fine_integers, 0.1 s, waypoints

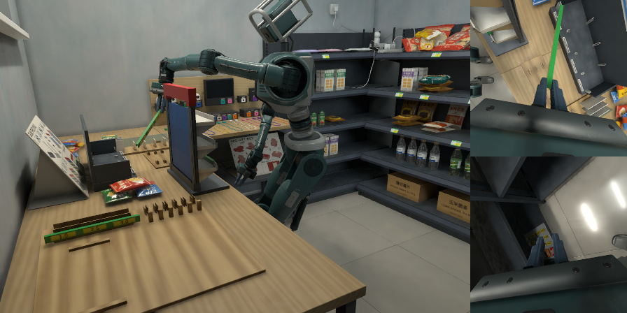R 260 -303 557, 52 -15 -84, -85 -15 -50, 17. L 599 23 1052, 21 32 -92, 97 -18 16, 9. Base. Camera 232 1554 1274, 2 -96 -28, -100 -1 -4
25963,-30337,55685,-20807,18705,-7468,1744,59919,2279,105231,-22665,-19389,-5668,887,0,0,0

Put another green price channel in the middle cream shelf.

25963,-30345,55693,-20826,18630,-7427,1744,56411,-2925,104743,-22436,-20522,-4540,0,-38,-23,-1
